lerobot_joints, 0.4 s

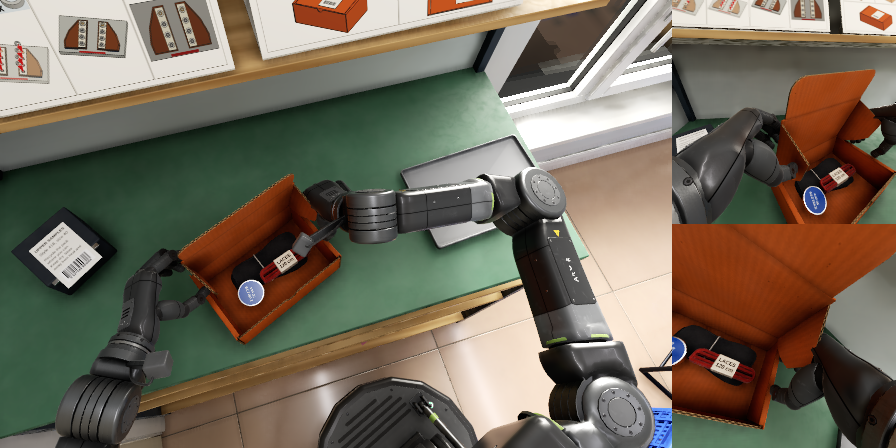R joints 96 34 -69 106 59 -95 72, 555 -107 941, -2 8 -100, 99 -10 -2, 38, tips 16 22 124, 21 77 126, 4 73 125, -13 74 122, -28 76 109. L joints 100 59 -79 107 87 -34 50, 575 124 1014, 12 -70 -71, -94 15 -31, 42, tips 14 -20 124, 21 -78 125, 4 -75 125, -12 -71 122, -27 -73 109. Torso joints 178. Base. Camera 308 65 1652, 29 -26 -92, -61 -79 3
{"right_j1.pos": 96.2, "right_j2.pos": 34.3, "right_j3.pos": -69.0, "right_j4.pos": 105.6, "right_j5.pos": 58.5, "right_j6.pos": -94.7, "right_j7.pos": 71.6, "right_grip.pos": 40, "right_thumb_x.pos": 15.7, "right_thumb_y.pos": 21.6, "right_thumb_z.pos": 124.1, "right_index_x.pos": 21.0, "right_index_y.pos": 76.6, "right_index_z.pos": 126.1, "right_middle_x.pos": 4.1, "right_middle_y.pos": 73.2, "right_middle_z.pos": 125.3, "right_ring_x.pos": -12.8, "right_ring_y.pos": 73.6, "right_ring_z.pos": 121.5, "right_little_x.pos": -27.6, "right_little_y.pos": 75.7, "right_little_z.pos": 109.2, "left_j1.pos": 100.2, "left_j2.pos": 58.9, "left_j3.pos": -78.7, "left_j4.pos": 106.9, "left_j5.pos": 87.3, "left_j6.pos": -33.6, "left_j7.pos": 50.2, "left_grip.pos": 44, "left_thumb_x.pos": 14.3, "left_thumb_y.pos": -19.7, "left_thumb_z.pos": 124.1, "left_index_x.pos": 21.3, "left_index_y.pos": -78.5, "left_index_z.pos": 125.2, "left_middle_x.pos": 4.3, "left_middle_y.pos": -75.4, "left_middle_z.pos": 125.1, "left_ring_x.pos": -12.3, "left_ring_y.pos": -70.9, "left_ring_z.pos": 121.8, "left_little_x.pos": -27.4, "left_little_y.pos": -72.9, "left_little_z.pos": 109.1, "t1.pos": 177.5, "forward.pos": 0.0, "left.pos": 0.0, "turn_left.pos": 0.0}

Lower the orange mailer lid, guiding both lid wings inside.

{"right_j1.pos": 96.0, "right_j2.pos": 34.1, "right_j3.pos": -68.2, "right_j4.pos": 103.5, "right_j5.pos": 62.8, "right_j6.pos": -94.5, "right_j7.pos": 67.1, "right_grip.pos": 52, "right_thumb_x.pos": 15.2, "right_thumb_y.pos": 11.9, "right_thumb_z.pos": 124.1, "right_index_x.pos": 20.8, "right_index_y.pos": 78.6, "right_index_z.pos": 125.3, "right_middle_x.pos": 4.1, "right_middle_y.pos": 78.6, "right_middle_z.pos": 125.3, "right_ring_x.pos": -12.8, "right_ring_y.pos": 79.0, "right_ring_z.pos": 121.6, "right_little_x.pos": -27.6, "right_little_y.pos": 81.2, "right_little_z.pos": 109.2, "left_j1.pos": 100.1, "left_j2.pos": 58.9, "left_j3.pos": -78.8, "left_j4.pos": 106.8, "left_j5.pos": 87.2, "left_j6.pos": -33.5, "left_j7.pos": 50.3, "left_grip.pos": 41, "left_thumb_x.pos": 15.4, "left_thumb_y.pos": -20.4, "left_thumb_z.pos": 124.8, "left_index_x.pos": 21.3, "left_index_y.pos": -77.0, "left_index_z.pos": 125.1, "left_middle_x.pos": 4.3, "left_middle_y.pos": -74.6, "left_middle_z.pos": 125.5, "left_ring_x.pos": -12.3, "left_ring_y.pos": -70.8, "left_ring_z.pos": 121.8, "left_little_x.pos": -27.5, "left_little_y.pos": -72.7, "left_little_z.pos": 109.1, "t1.pos": 177.4, "forward.pos": 0.1, "left.pos": 0.1, "turn_left.pos": 0.0}
